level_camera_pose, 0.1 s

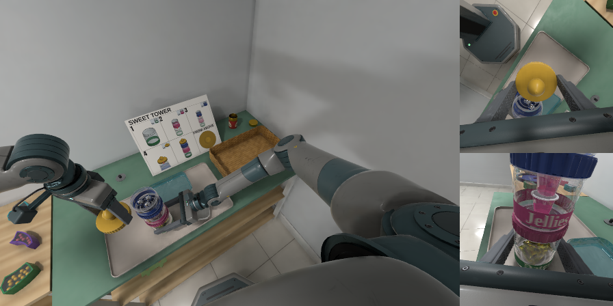R -293 732 269, -89 37 -26, -27 0 96, 82. L -339 506 201, -1 100 0, -97 -1 24, 88. Camera 1580, 0 75 66, 100 0 0
R427683317411537474473500596082 L415627300499600500403499524088

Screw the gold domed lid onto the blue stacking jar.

R427683317411537474472501596072 L420625306499600500401499487078
